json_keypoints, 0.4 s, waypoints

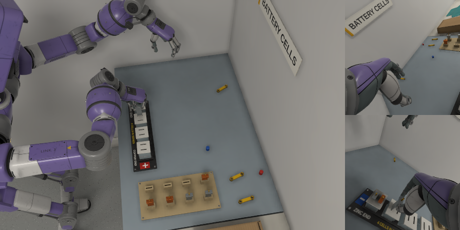R 508 128 143, -1 3 -100, 100 0 -1, 11, tips 15 28 124, 15 63 125, 7 45 63, -10 43 56. L 644 271 291, 0 0 -100, -91 42 0, 59, tips 15 -10 124, 24 -84 125, 7 -84 125, -10 -40 66. Base. Camera 573 -674 1179, 5 58 -82, 99 -14 -4
{"right": {"points": [508.6, 124.4, 263.0, 492.1, 128.0, 143.2, 523.6, 128.0, 143.0], "thumb": [15.2, 27.6, 124.3], "index": [15.1, 63.4, 125.4], "middle": [6.9, 44.8, 62.8], "ring": [-10.0, 43.2, 55.7]}, "left": {"points": [644.2, 270.6, 411.3, 608.8, 287.1, 291.3, 680.1, 254.2, 291.4], "thumb": [14.8, -10.0, 124.3], "index": [23.8, -83.6, 125.4], "middle": [6.5, -83.5, 125.4], "ring": [-9.8, -40.4, 65.7]}, "base": [0.0, 0.0, 0.000]}

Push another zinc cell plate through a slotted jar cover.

{"right": {"points": [507.2, 125.0, 256.4, 497.8, 128.1, 136.3, 517.8, 128.1, 136.4], "thumb": [16.2, 40.0, 121.0], "index": [17.0, 50.7, 121.5], "middle": [6.8, 44.3, 63.1], "ring": [-10.0, 43.3, 55.7]}, "left": {"points": [644.0, 270.0, 412.0, 608.4, 286.5, 291.9, 680.0, 253.9, 292.0], "thumb": [14.8, -9.7, 124.3], "index": [23.8, -82.9, 125.5], "middle": [6.5, -83.0, 125.4], "ring": [-9.8, -40.5, 64.9]}, "base": [0.7, 0.1, 0.000]}
